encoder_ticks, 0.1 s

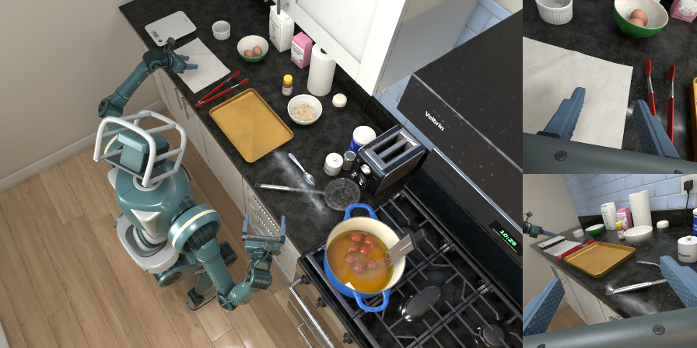R joints -7 31 78 137 -55 91 -17, 250 -337 1115, 71 70 -8, 70 -72 -2, 110. L joints 17 64 15 111 -118 78 13, 505 460 1043, 79 -1 -61, 0 -100 1, 55. Torso joints 330. Base. Camera -93 -731 2399, 30 36 -88, 76 -65 -1
1965,2402,2939,3610,1420,3084,1852,110,2243,2777,2221,3314,705,2931,2201,55,330,0,0,2048

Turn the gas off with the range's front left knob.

1937,2322,3056,3599,1409,3146,1813,110,2300,2783,2126,3261,724,2923,2169,55,330,0,0,2048
